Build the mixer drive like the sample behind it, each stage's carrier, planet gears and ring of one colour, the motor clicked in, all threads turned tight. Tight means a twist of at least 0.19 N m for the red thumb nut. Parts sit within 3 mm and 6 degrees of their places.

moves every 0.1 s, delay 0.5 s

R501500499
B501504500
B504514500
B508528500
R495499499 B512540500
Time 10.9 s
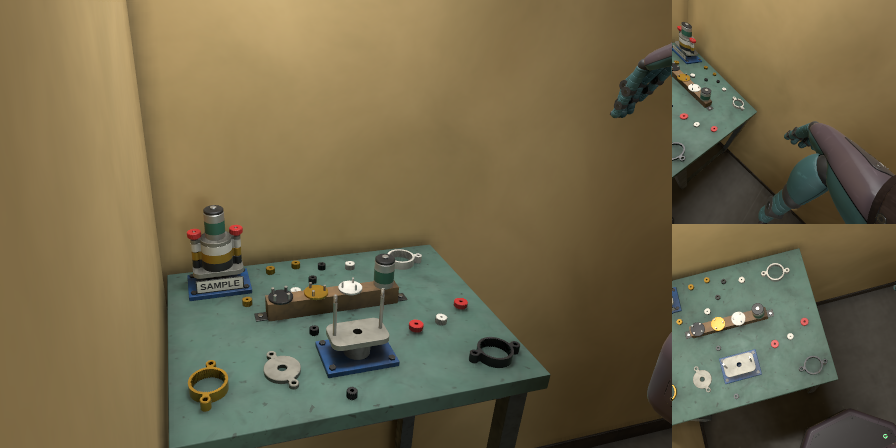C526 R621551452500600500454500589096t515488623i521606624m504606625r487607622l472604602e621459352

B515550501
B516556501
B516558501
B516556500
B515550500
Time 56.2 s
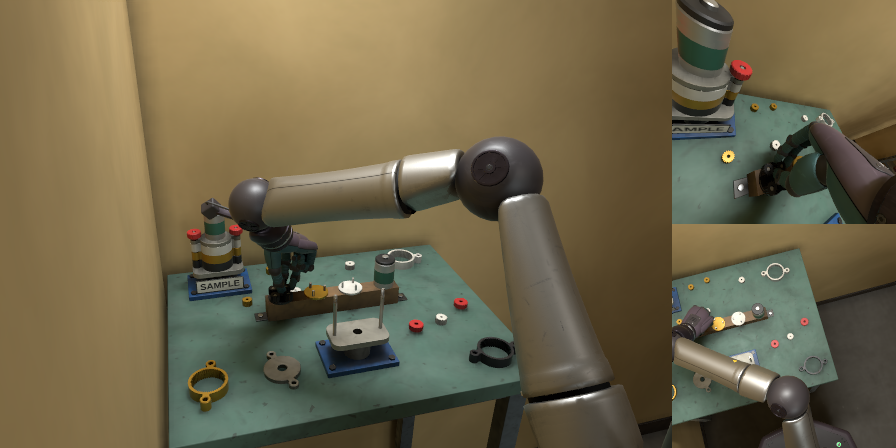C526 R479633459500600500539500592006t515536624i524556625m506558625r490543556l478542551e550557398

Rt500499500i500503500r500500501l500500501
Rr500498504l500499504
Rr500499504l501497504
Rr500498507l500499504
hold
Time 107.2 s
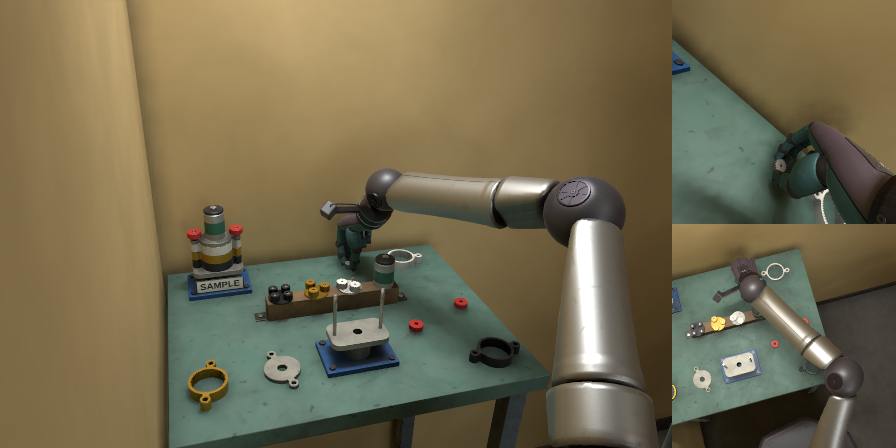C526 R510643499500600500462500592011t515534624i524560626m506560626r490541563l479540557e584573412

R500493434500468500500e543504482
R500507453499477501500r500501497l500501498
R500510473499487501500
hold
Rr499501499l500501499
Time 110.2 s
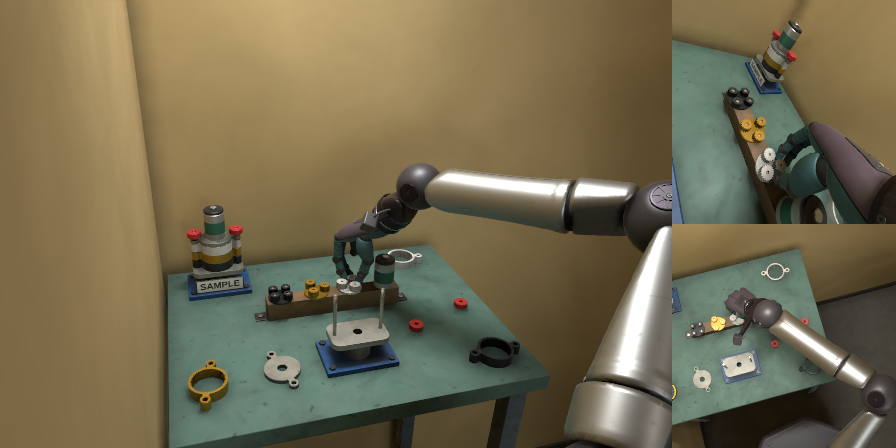C526 R510633468499600500421500561011t515533624i524559626m506559626r490542556l478542551e605571402

Rt500498500i500502500m500502500
Rt500496500i499505500m500504500
hold
Rt500497500m500503500
Rt500497500
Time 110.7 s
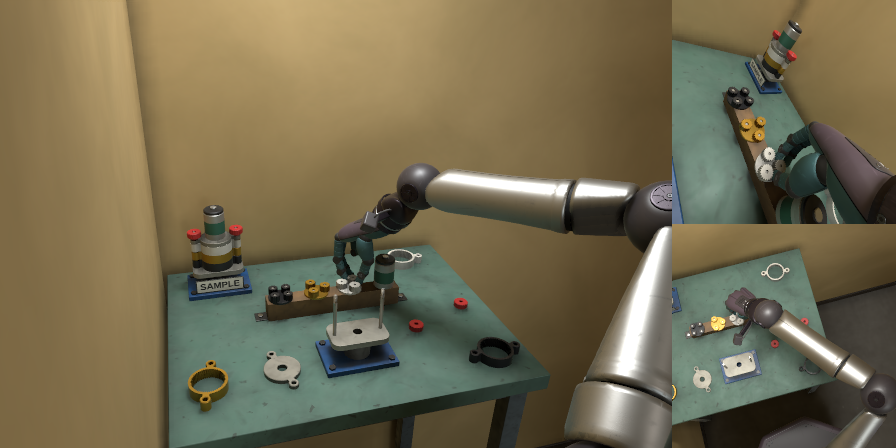C526 R511633468499600500421500561011t516532625i524559626m507559625r490543556l478542551e605571402

Ri500502500
hold
Ri501502500
R500496499t500501500
R500491499
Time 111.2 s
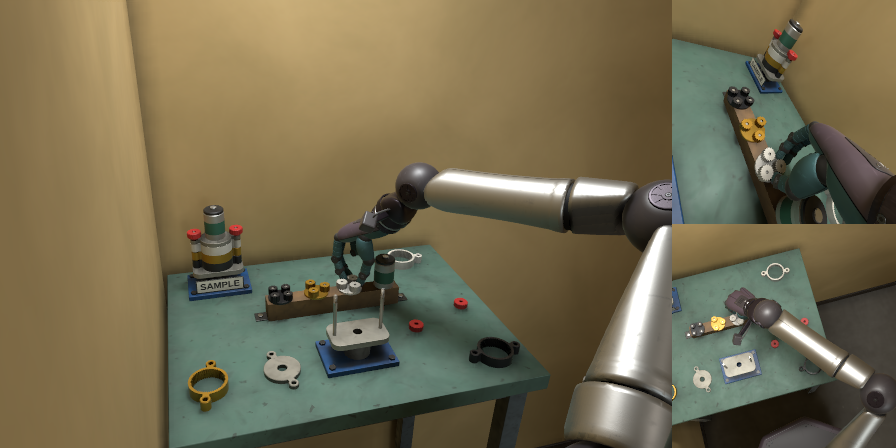C526 R511634468500600500421500561019t516529625i523563626m507563626r490543556l478542551e605570402

R500488499i500501500r500500501l500500501
R501487499t500501500i500499500r500498504l501498503
R501491499r500499504l501497504
Rr500498506l500499504
Rt499501500r500499505l500500503
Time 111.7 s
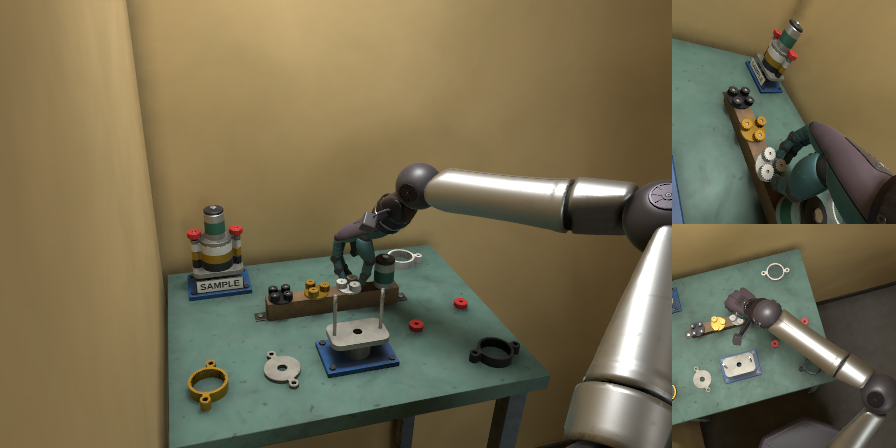C526 R511633468500600500421500561022t516528625i524565626m507564626r490543556l478542551e605570402

Rr500500504l500500503
Rr500500502
Rr500500502
Rt500499500i500502501m500501500
Rt500490501i500512502m500507501r500500504l501500502
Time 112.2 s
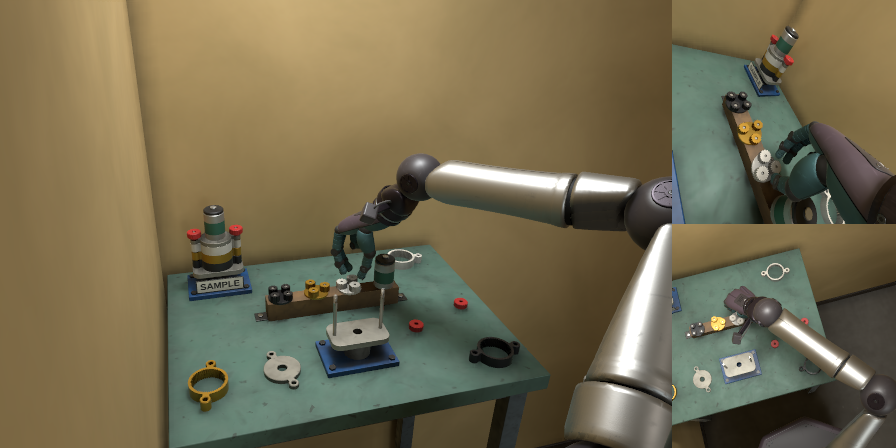C526 R511630468500600500421500561020t516529625i524564626m507564626r490541561l478540556e605569401

Rt500476502i499527502m499521502r499502527l502496512
Rt500465500i498534499m498529502r497528552l500508539
Rt500467497i497527497m498530500r497558551l495540548
Ri498516496m498524497r499560530l491567530
Rr500536508l491558507
Rr501516498l498528495
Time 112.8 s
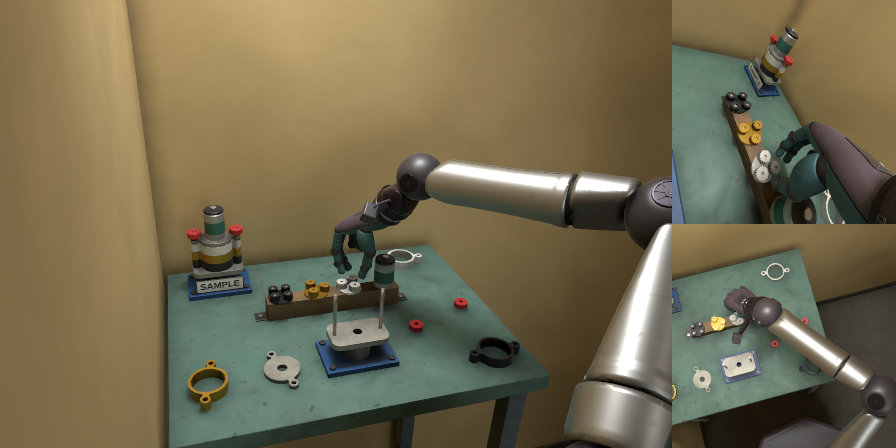C526 R511630468500600500421500561038t515520626i524576628m507571627r490539572l479538561e605569401

Rr500509498l501509496
R496496498500502500500t500511501i500490500m500488500r500493498l502490504
R489490496501506501500
R473488490501514500500t500515501i500490500m500487500r500489500l500490505e473474493
R452491481500525500500t500513500i500491499m500488500r500488500l500491501e447459488
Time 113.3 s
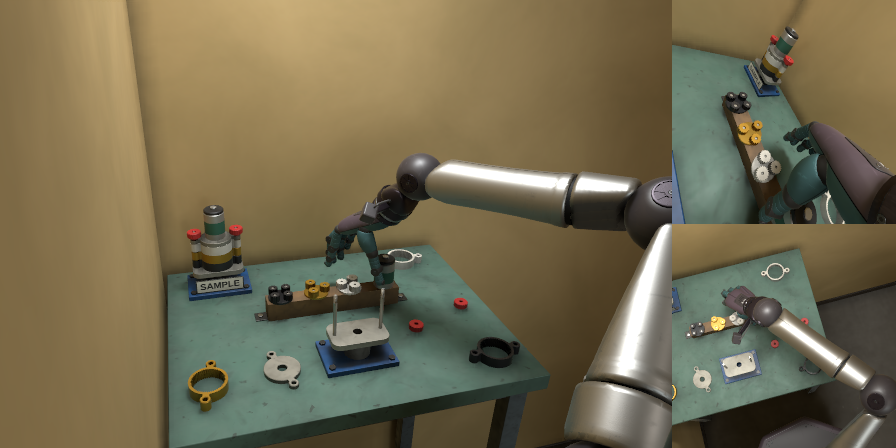C526 R511630468500600500421500561096t515488623i521602625m504606625r488600623l470602604e605569401

R435496475500534500500t500513500i500489500m500488500r500488500l500496500e423453485
R426497472501539500500t500502500i500495500m500493500r500493500e410458485
R433499475501537501500t500506500i500499500m500499500r500496500l500499500e418473489
R450501481502528501500i500496500m500496500r500497500l500497500e437488494
R470504488501518501500t500504500
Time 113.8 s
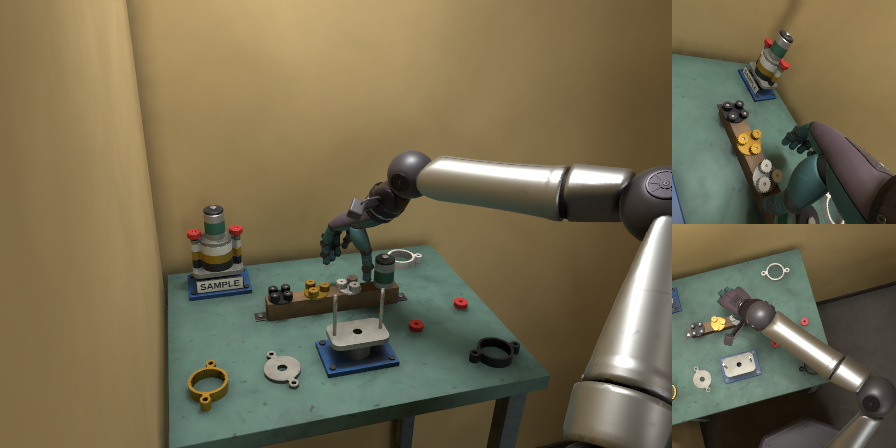C526 R503627465500600500430501572072t515503624i521590626m504591625r488591622l473588609e597562399

R486503494t500501500i500499500m500499500
Rt500506500i500498500m500499500
Rt500502500
Rt500506500i500495500m500497500
Rt500498500i500499500m500499500
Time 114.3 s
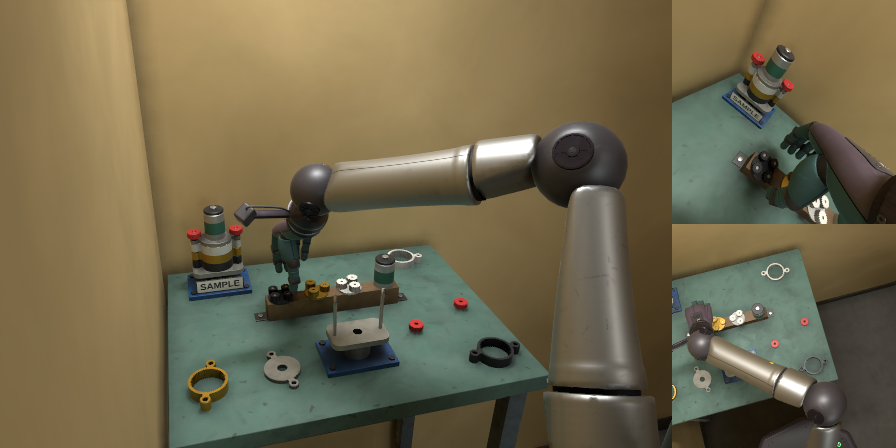C526 R479628455500600500469500595054t515512624i521581625m504581625r488581622l473583609e567551394

Ri500501500
hold
hold
hold
hold
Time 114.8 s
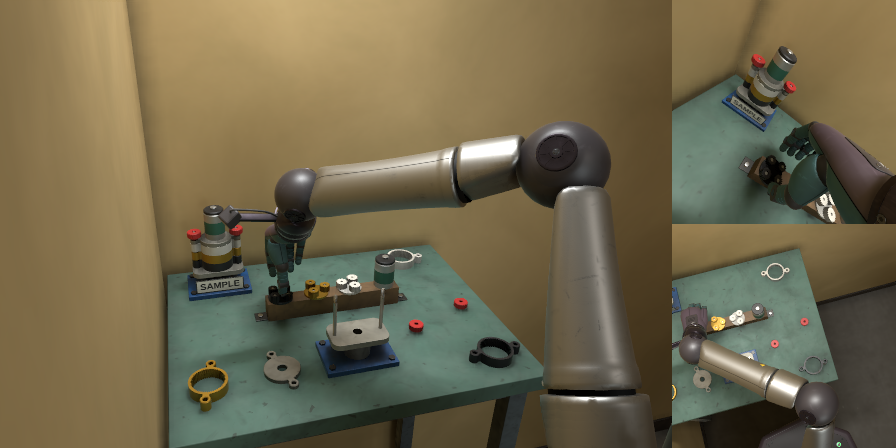C526 R477628455500600500472500596047t515517624i521578626m504579625r488580622l473582609e566551394

hold
hold
R502500499
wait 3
R501507500
R501514499
R501521499
R502521499
R501515500
hold
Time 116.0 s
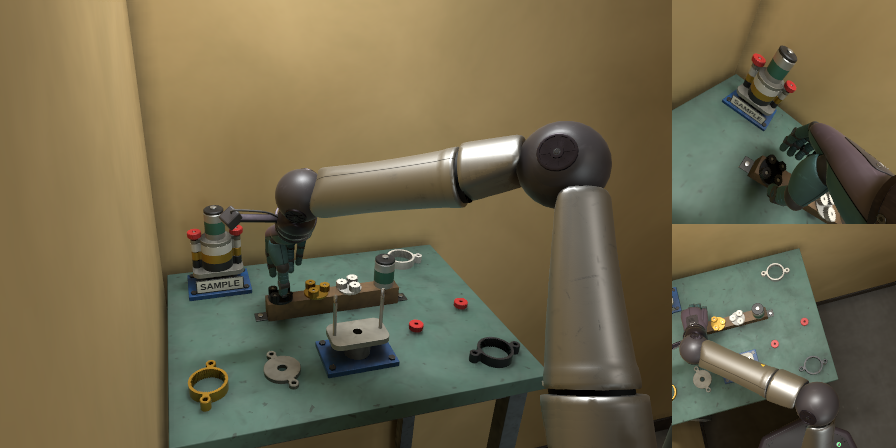C526 R477628455500600500472500596051t515514624i521580625m504580625r488580622l473582609e566551394

hold
R501500499
hold
hold
Rt500510500i500490500m500490500r500490500l500490500
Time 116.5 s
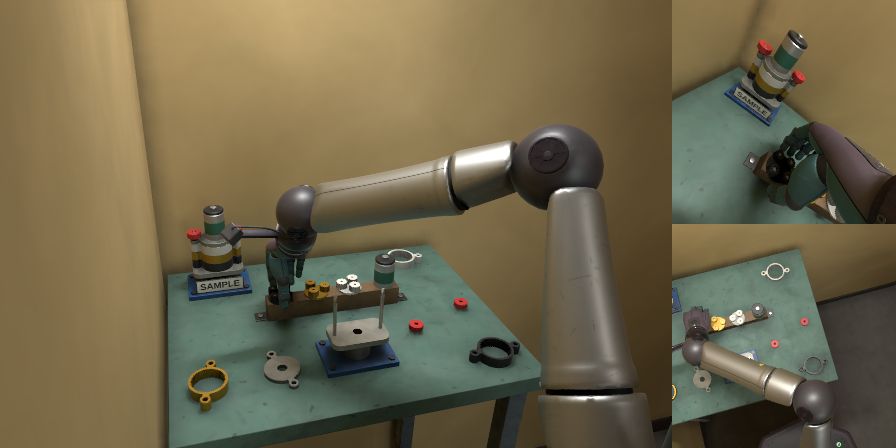C526 R477636455500600500471500596051t515514624i521580625m504580625r488580622l473582609e564552396

Rt500505500i500497500m500499500r500494500l500494500
Ri500496500m500496500r500496500
Rt500502500i500498500r500495500l500495500
Rt501508499i500494499m500496500
Rt501514497i500491498m500495499
R501495500t501516497i500491498
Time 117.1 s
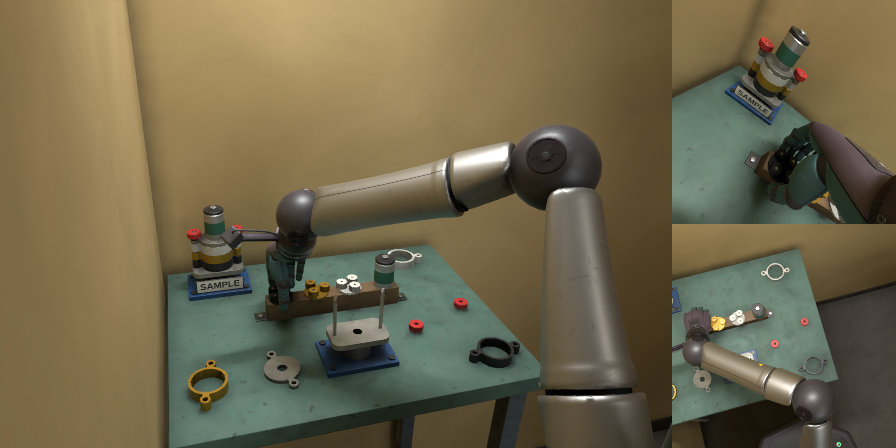C526 R477636455500600500472500596041t515519625i521575626m504575625r488574622l473575609e564552396

R501488500t501516497i499490499m500495499r500498500l500499500
R501472499m500494499l500499500e505495495
R502454499e508491490
R508439493i500490498e513484481
R519432484e520477469
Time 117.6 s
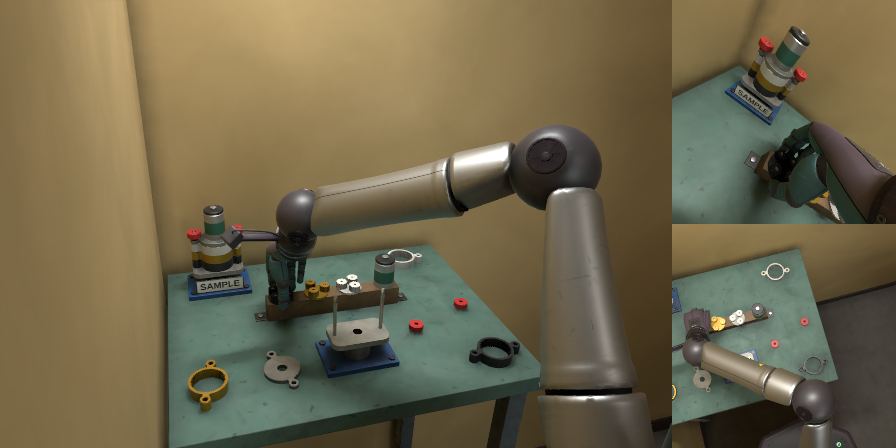C526 R477636455500600500471500596038t515520624i521574625m504574625r488569622l473571609e564552396

R533438471e529471455
R547454459e536467439
R550474456e530468431
R544489461e519474434
R535497469
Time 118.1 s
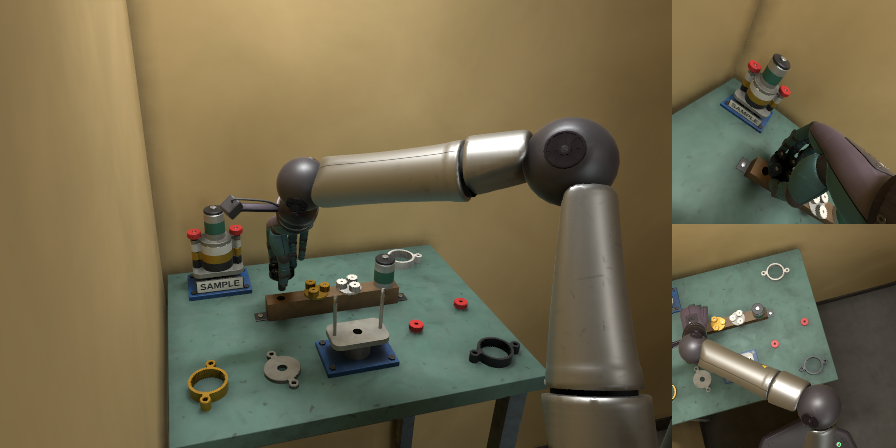C526 R480618453500600500472500596038t515520624i521573626m504574626r488568622l473570609e569547389

R529500474
R528501476e502489452
R528506476500499499500e508494461
R528512477e521500477
R526520479e527504491
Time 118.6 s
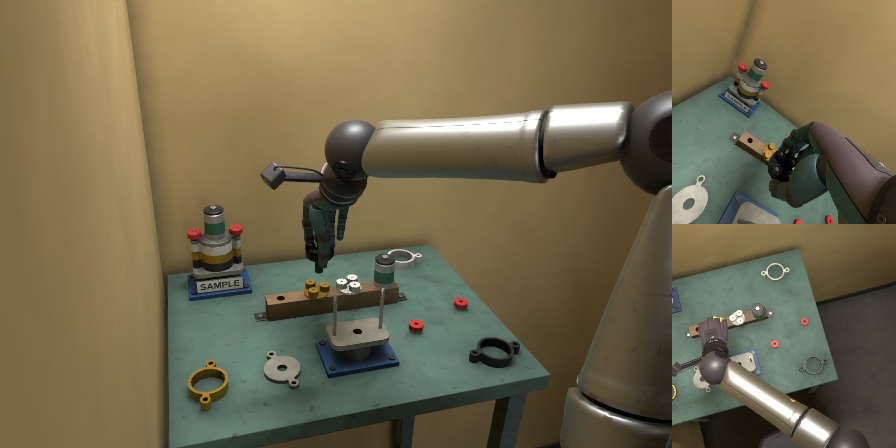C526 R498606438500600501471499596038t515520624i521573626m504574626r488568622l473570609e580535364

R518532486e513502497
R510541492e491498497
R503538496
R501526498
hold
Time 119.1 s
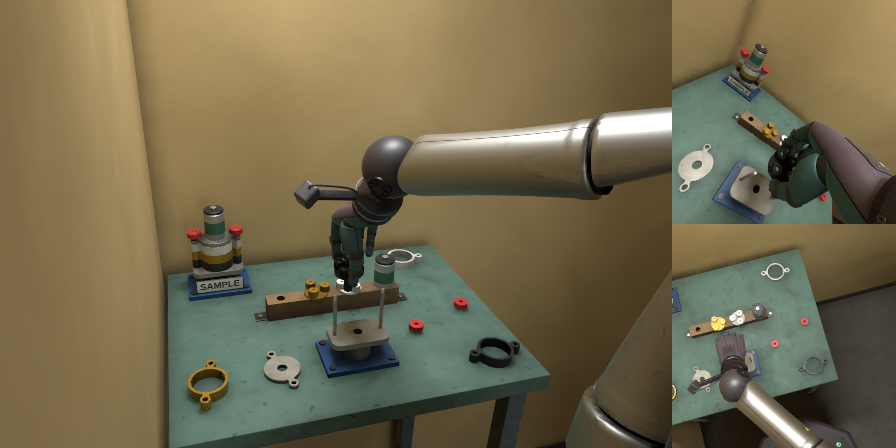C526 R509610429500600501471500596038t515520624i522573626m504574626r488568622l473570609e586533350

R502504500
hold
R501500500
hold
hold
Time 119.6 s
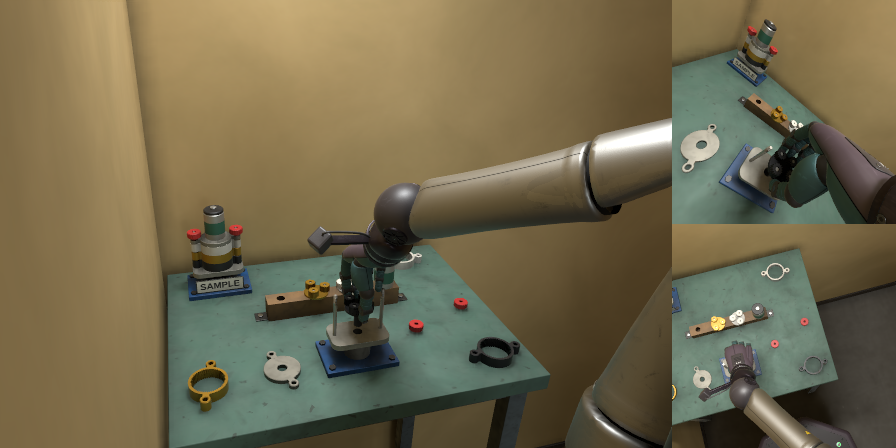C526 R511623427501600500470500596038t515520624i522573626m504574626r488568622l473570609e582532349

hold
hold
hold
hold
R501502500500502501500
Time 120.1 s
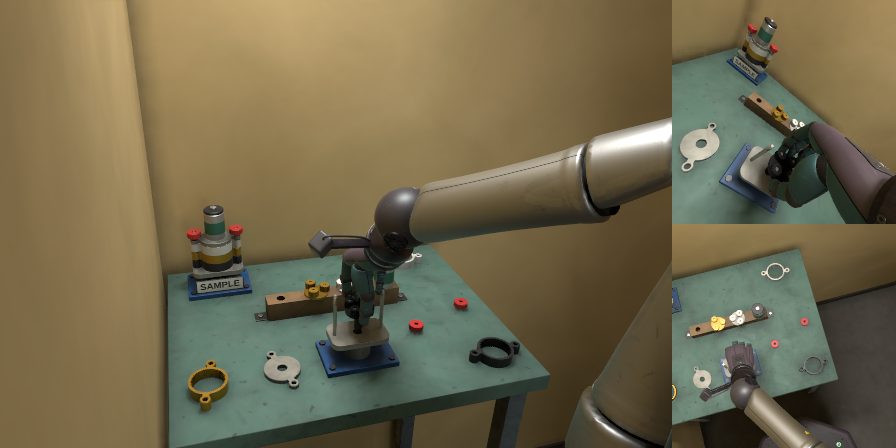C526 R511623427501600500471500596038t515520624i522573626m504574626r488568622l473570609e582532349

R501504500500504501500
hold
R501502500
R501502500
R501502500
R500502499
R500502499
R501502500
R501502500
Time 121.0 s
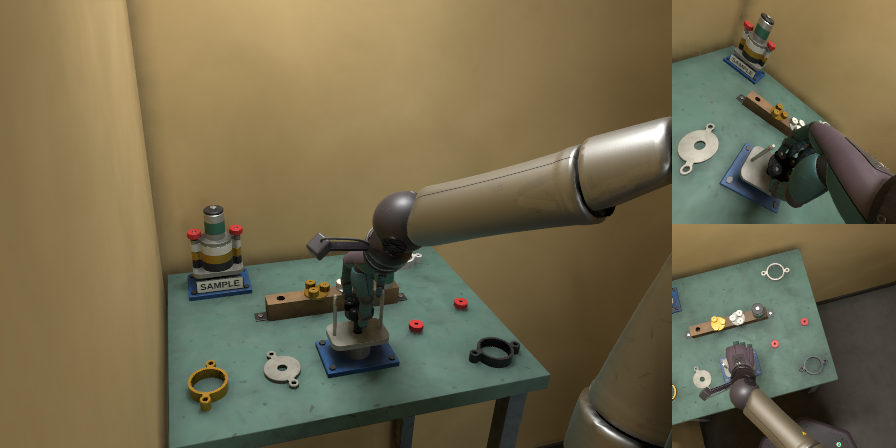C526 R512625427500600500474500597038t515520624i522573626m504574626r488568622l473570609e580532348

R501502500
R501503499
R501504499
R501505499
R501506500
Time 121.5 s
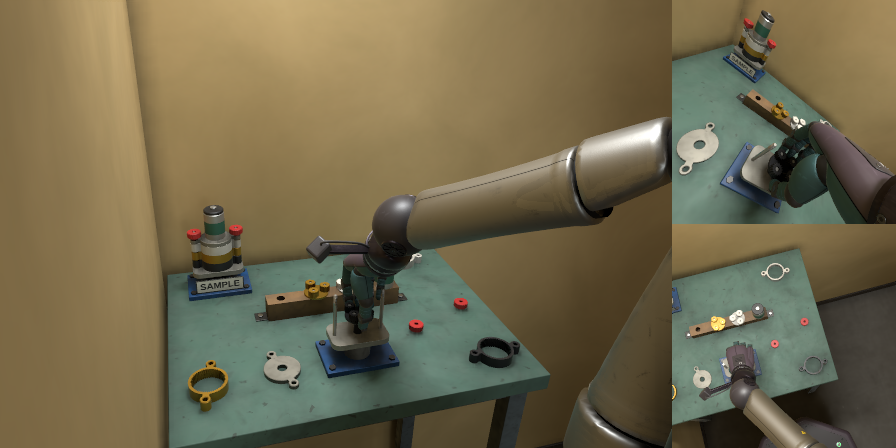C526 R511626427500600500474500597038t515520624i522573626m504574626r488568622l473570609e579532349

R501506500
R500506500
R500505499
R501505499
R501506499
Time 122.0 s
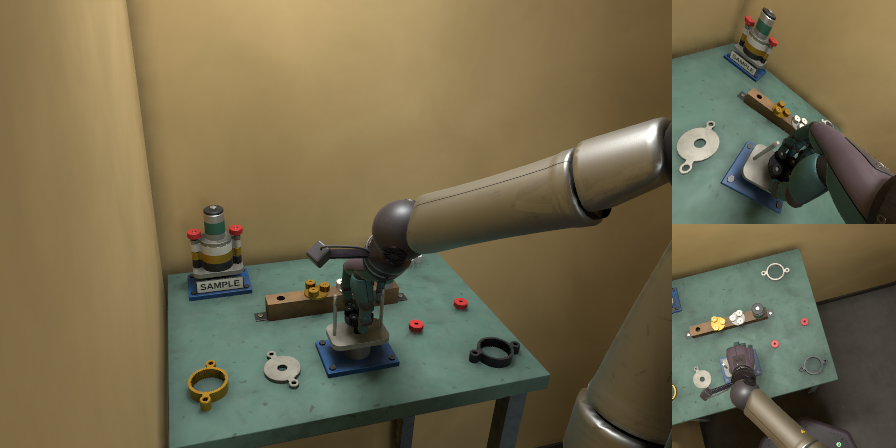C526 R512628427500600500474500597038t515520624i522573626m504574626r488568622l473570609e579532350

R501506500
R501505500
R501499499
hold
hold
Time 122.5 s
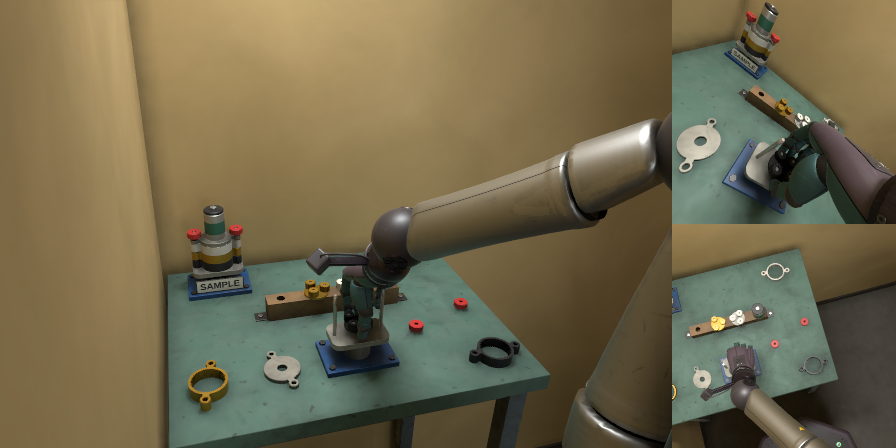C526 R511631427500600500474500597038t515520624i522573626m504574626r488568622l473570609e579532353

hold
hold
hold
Rt501511498i499494499m501496499
Rt500503500i500498500m500499500
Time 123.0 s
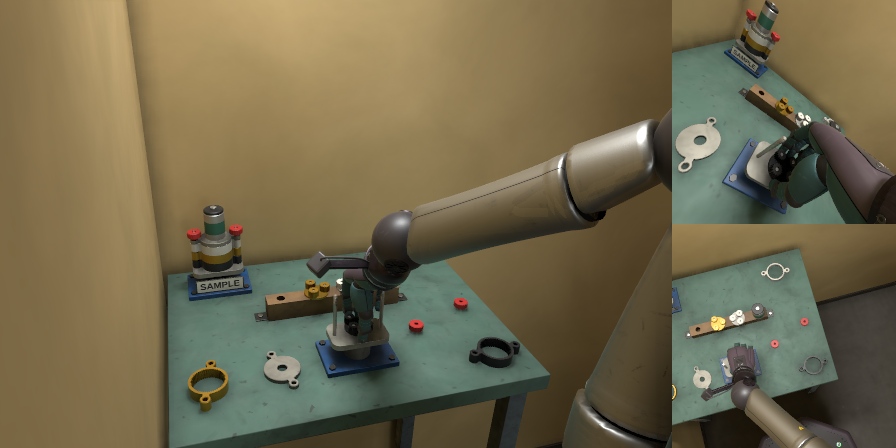C526 R511631427500600500474499597038t515520624i521573626m504573626r488568622l473570609e579532353

Rt500499500i500501500m500501500r500501500l500501500
Rt500497500i500503500m500504500r500504500l500504500
Rt500495500i500505500m500506500r500507500l500507500
Rt500494500i500506500m500506500r500512500l500510500
R501500500t500496500m500503500l500509500
Rt500499500i500502500
hold
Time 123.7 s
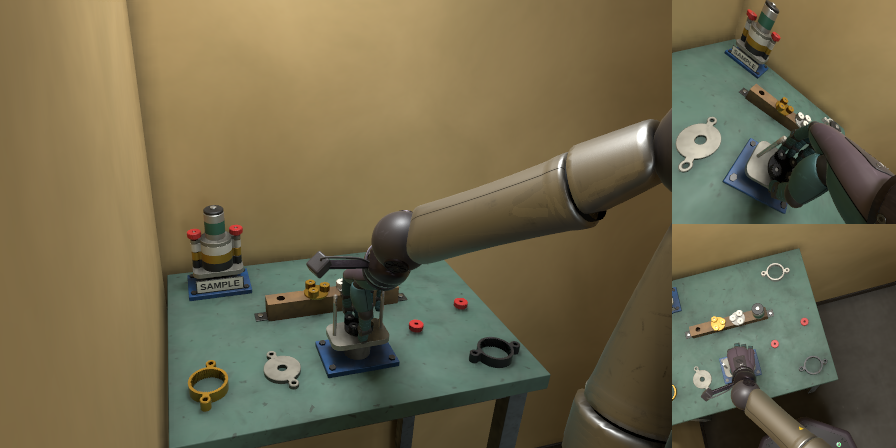C526 R511631427500600500474500597041t515518625i521574626m504574626r488568622l473570609e579532353

R501495500t500494500i500506500m500506500r500507500l501505500
R501488499
R503481499
R508478499l500502500e500497479
R517482500l499502500e512500484
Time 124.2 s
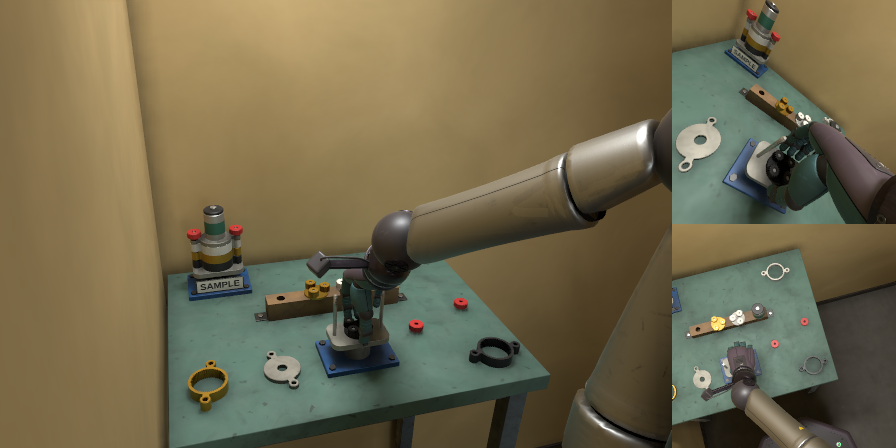C526 R512631427500600500474500597052t515513625i521580626m504580626r488580622l472582609e579532353

R529490500499500500500e531505495
R539496500e545509500
R548498500e561516503
R561498500500501500500e583529505
R571499499e602547507
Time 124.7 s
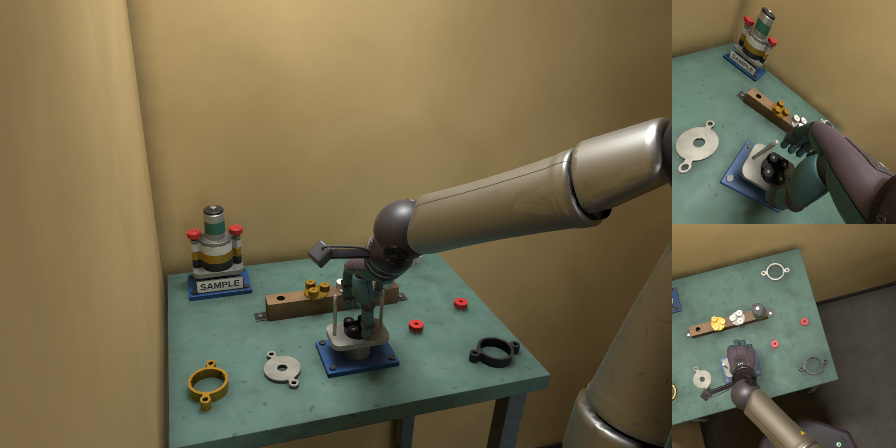C526 R513626427500600500474499597063t514507625i522586626m504586626r488587622l473588609e579531346

R579502500e610565505
R580511500e605581502
R579525500e594593498
R569535500500501499500e577595496
R551533500e551576496
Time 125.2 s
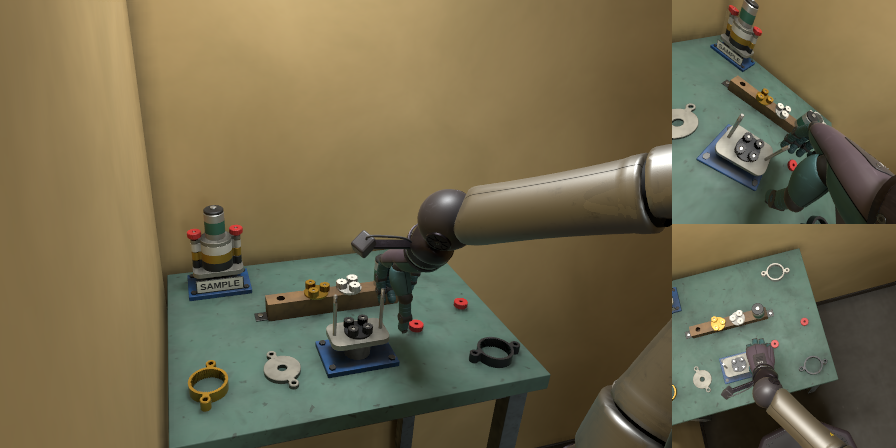C526 R531624428500600499474501597064t514507625i522586626m504586626r488587622l472589609e608540349

R531525499e528548495
R515514499
hold
hold
hold
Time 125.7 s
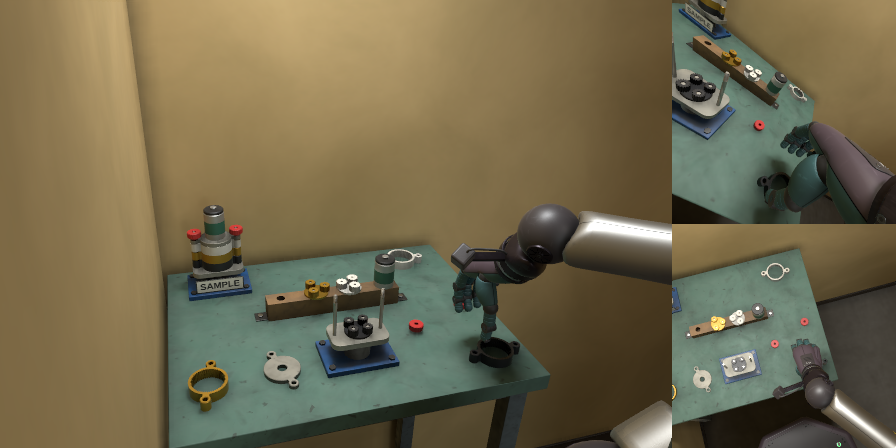C526 R563631429499600500475500597064t514507625i522586626m504586626r488587622l472589609e645576349

hold
hold
hold
hold
hold
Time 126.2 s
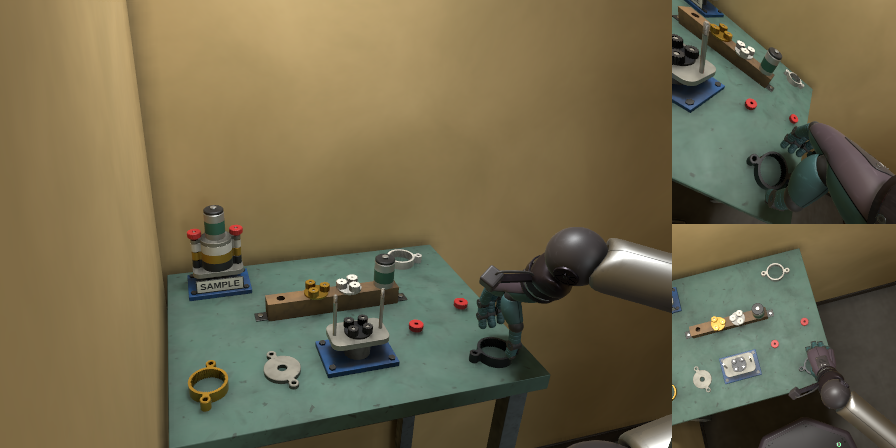C526 R569636429500600500476500597064t514507625i522586626m504586626r488587622l472589609e648581348

R499500500
R498500500
hold
R499500500
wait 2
R500506500
R500512500
R500517500
R500517500
R499513500
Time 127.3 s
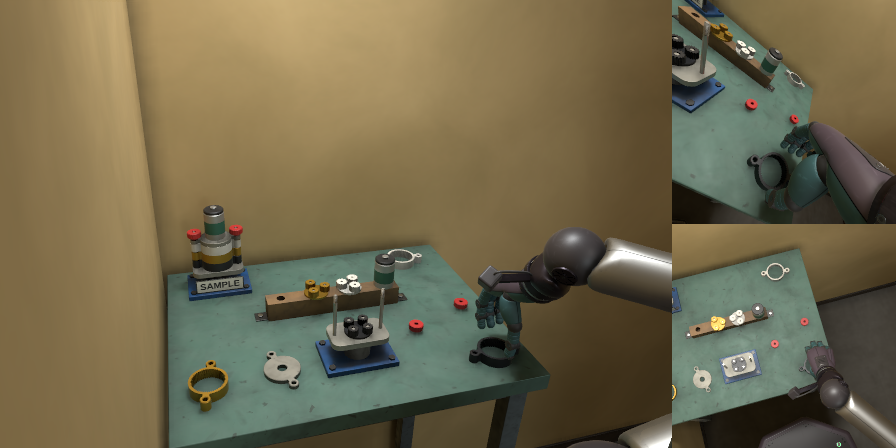C526 R569636429500600500476500597064t514507625i522586626m504586626r488587622l472589609e648581348

hold
hold
hold
hold
Rt501511500i499490500m500495500r500489500l500490500
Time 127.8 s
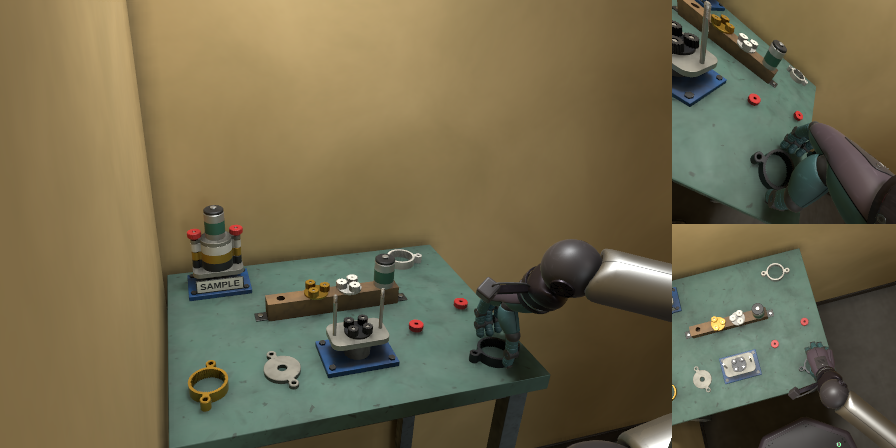C526 R569642429500600500476500597064t514507625i522586626m504586626r488587622l472589609e648582349

hold
Ri500495500m500495500r500495500l500495499
Rt500497499i500501499m500494499r500497500l500498499
Rt500501499i500499499m500499499l500498500
Rt500508499i500494499m500498499
Rt501518498i500492499m500498499
Rt501519498i500491499m500496499
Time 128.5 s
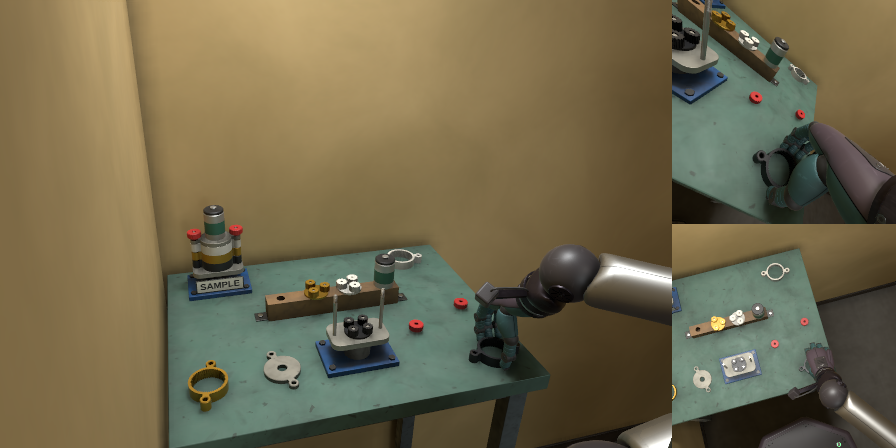C526 R569643429500600500476500597054t515512625i521581626m504582626r488578622l472579610e648582350

R500495499t501518498i499489499m500494499r500498500l500499500
R499487499m500493499
R488470500l500499500e495490505
R470451500
R448436499500501500500
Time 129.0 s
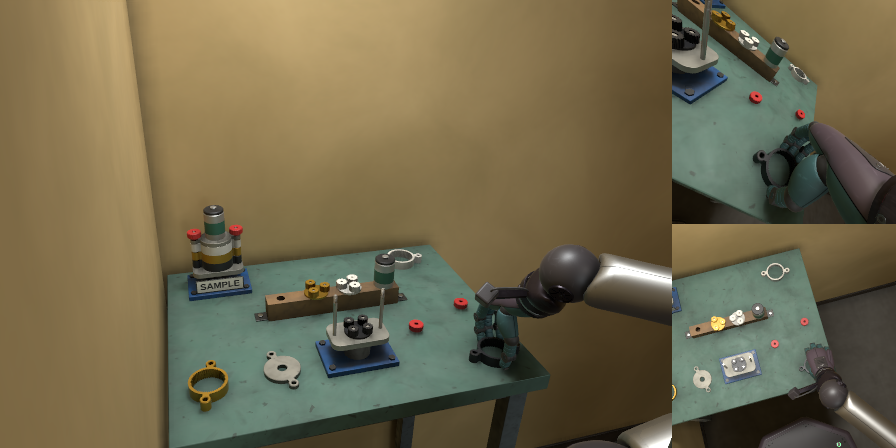C526 R569643429500600500476500597052t515513624i521580625m504581625r488576622l472577609e648582350

R430428499
R418433498500502500500e446443543
R413445497e438445542
R413463497500502501500e432450537
R414479497e428454531
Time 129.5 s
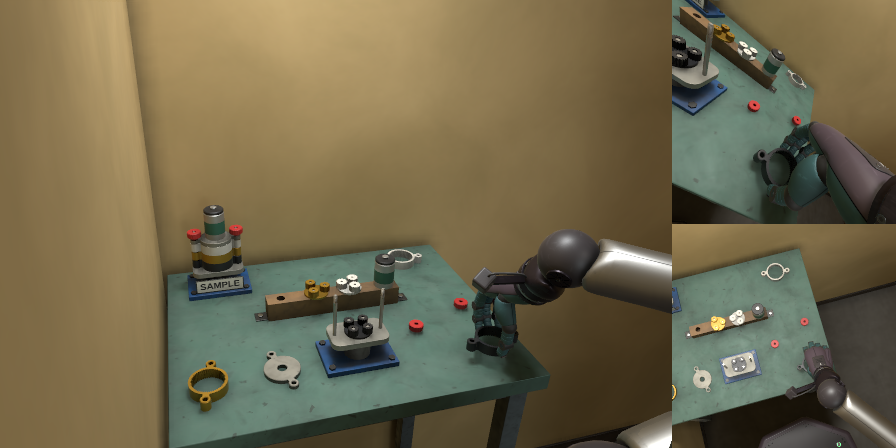C526 R564632429500600500476500597052t515514624i521580625m503581625r488574622l472576609e644575353

R427493498e434464523
R446502498501501500500e449476515
R468506499
hold
hold
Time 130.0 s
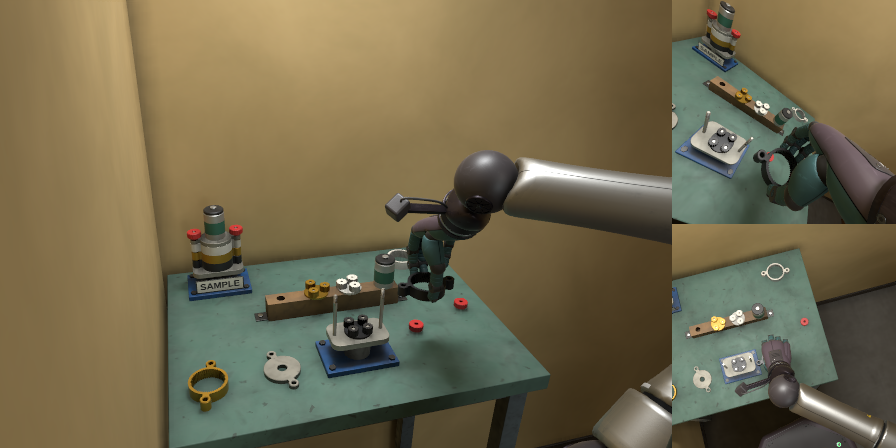C526 R530609428500600499478501598052t515514624i521580625m503581625r488574622l472576609e617552369

hold
hold
hold
R500499499
hold
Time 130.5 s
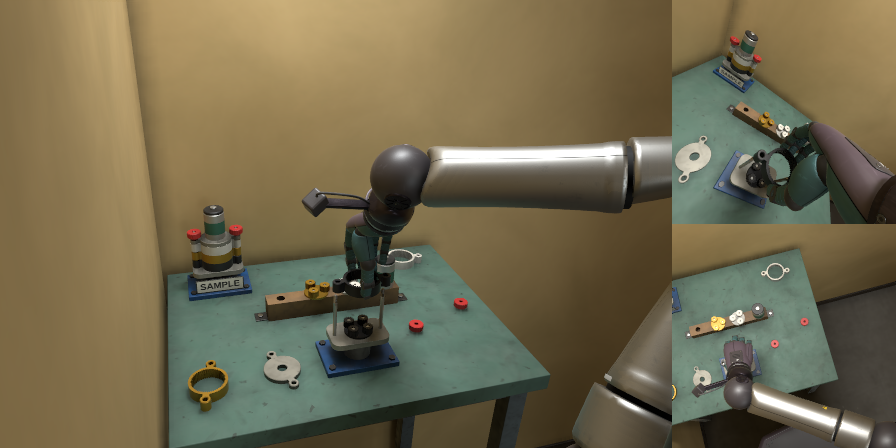C526 R511610427501600500479500598052t515514624i521580625m503581625r488574622l472576609e603545373

hold
Rt500517498
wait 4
R502499499
hold
hold
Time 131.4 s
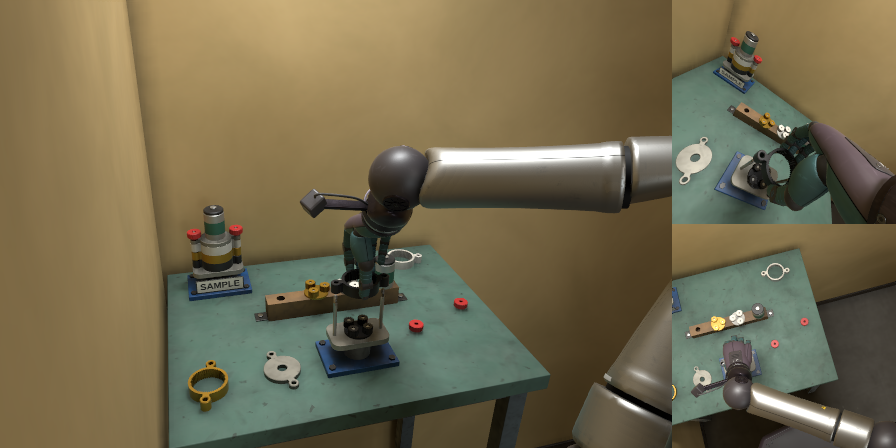C526 R511610427500600500479500598052t515514624i521580625m503581625r488574622l472576609e603545373

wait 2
R500500499
R500502499
R500505499
R500506499
R500506499
R500506499
R501506499
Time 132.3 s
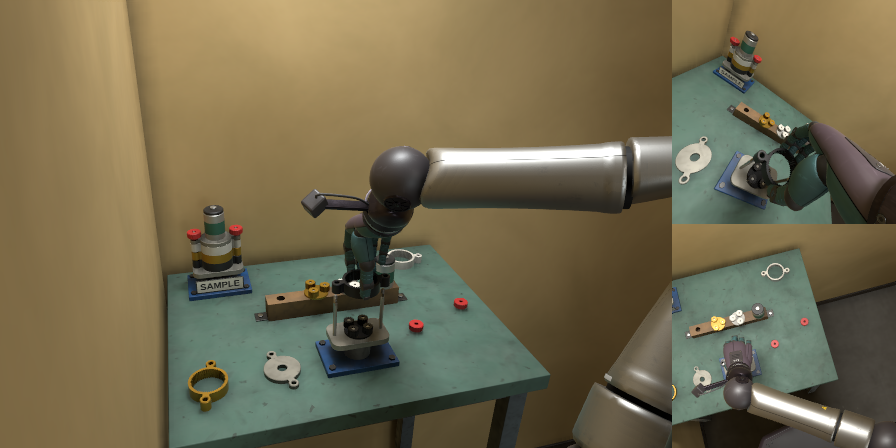C526 R511610427500600500479500598052t515514624i521580625m503581625r488574622l472576609e603545373

R501506499
R501506499
R500506499
R500506499
R500506499
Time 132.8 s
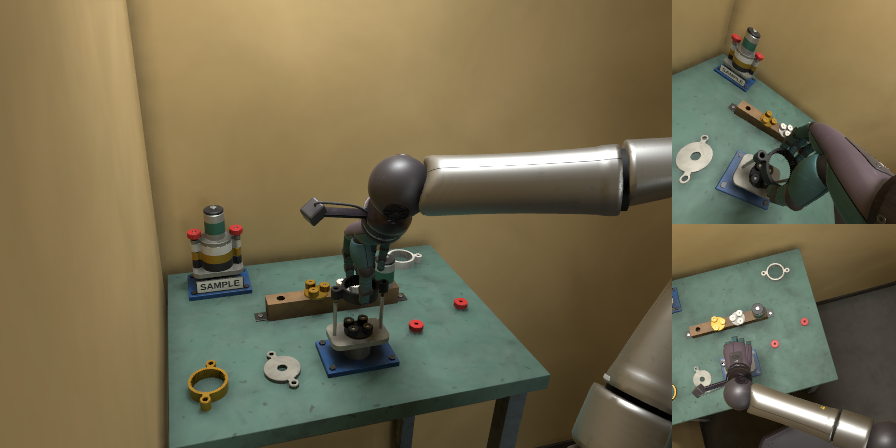C526 R511613427500600500479500598052t515514624i521580625m503581625r488574622l472576609e602545373

R501506499
R501506500
R501506500
R501506499
R501506499
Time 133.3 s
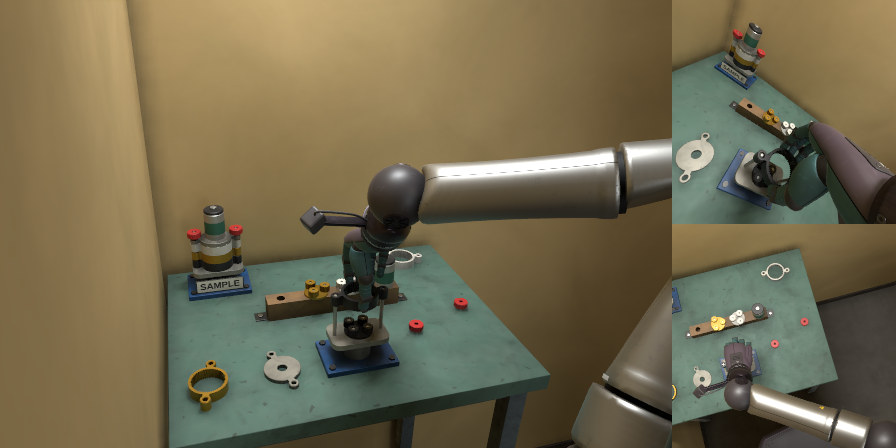C526 R511616427500600500479500598052t515514624i521580625m503581625r488574622l472576609e602545373

R501506499
R501506499
R501506499
R501506499e500502505
R501506499e500502505
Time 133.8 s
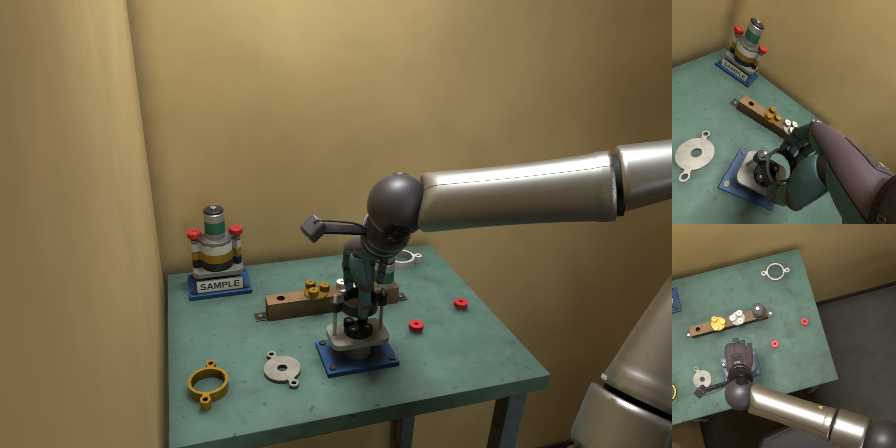C526 R511619427500600500479500598052t515514624i521580625m503581625r488574622l472576609e601545374

R501507500e500502504
R501506500e498500502
R501506499
R500506499
R500506499
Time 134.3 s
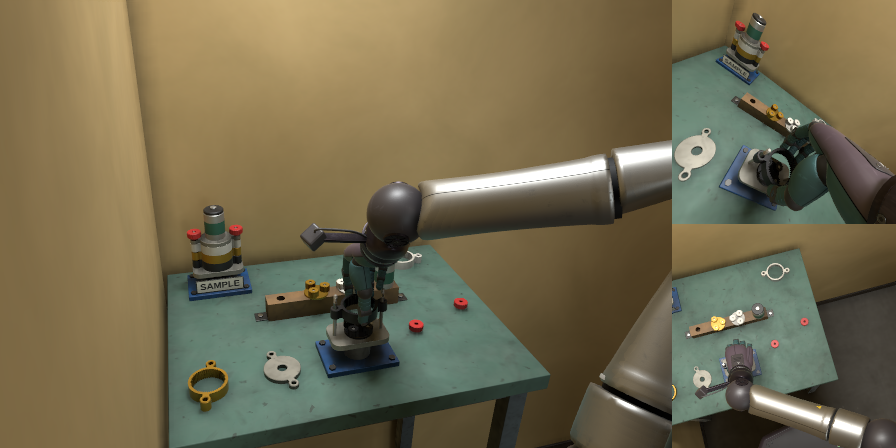C526 R511622427500600500479500598052t515514624i521580625m503581625r488574622l472576609e601545375

R500506499
R501506499
R501506499
R501506500
R501506499
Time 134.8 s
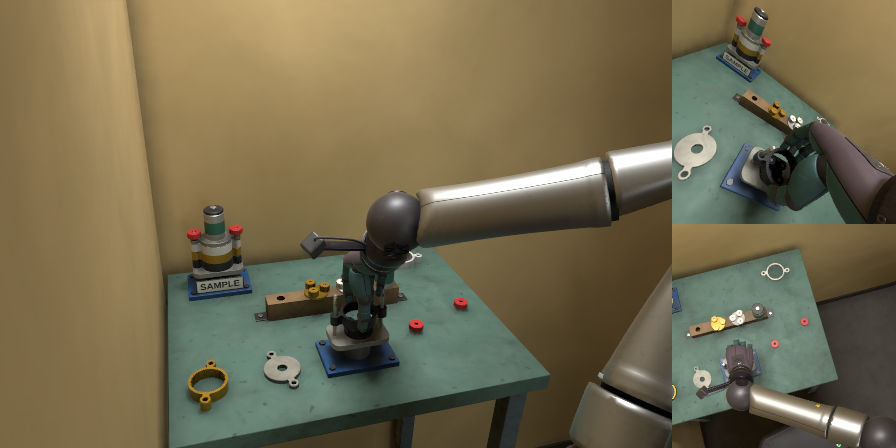C526 R511625427500600500479500598052t515514624i521580625m503581625r488574622l472576609e600545376

R501506499
R500506499
R500505499
Rm501494500
hold
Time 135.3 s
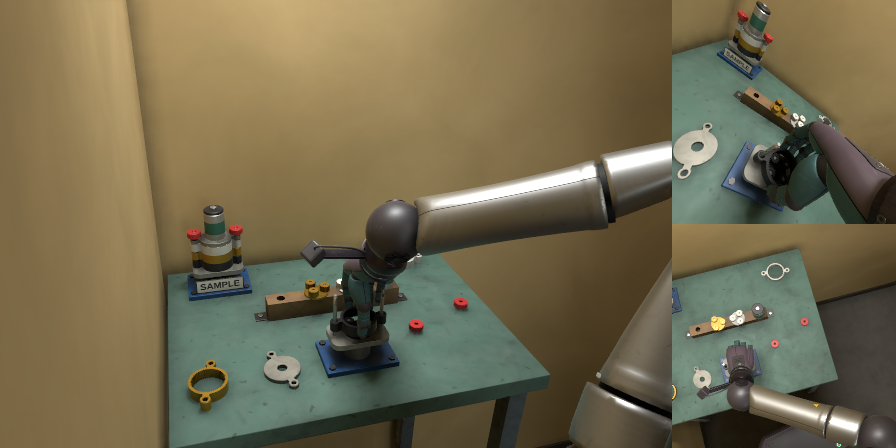C526 R511628427500600500479500598052t515514624i521580625m503581625r488574622l472576609e599545376

hold
R501500500t500513498i500491499m500495499
Rt500504500i500497500m500498500
Rt500499500i500501500m500501500r500501500l500501500
Rt500497500i500503500m500504500r500504500l500504500
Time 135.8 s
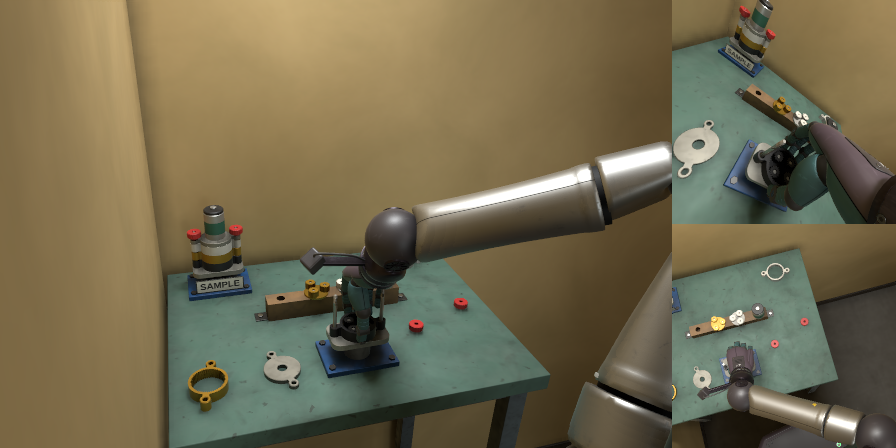C526 R511630427500600500479500598052t515514624i521580625m504581626r488574622l472576609e598545377

Rt500496500i500505500m500506500r500506500l500506500
R501499499t500494500i500507500m500506500r500512500l501509500
R501499499t500496500i500504500m500502499
Ri500501500r500506500
R501495499500500501500t500502500i500498500m500498500r500500499l500502500
R501488499r500499500
R501476500m500499500e508501495
R500464500i500499500e510501493
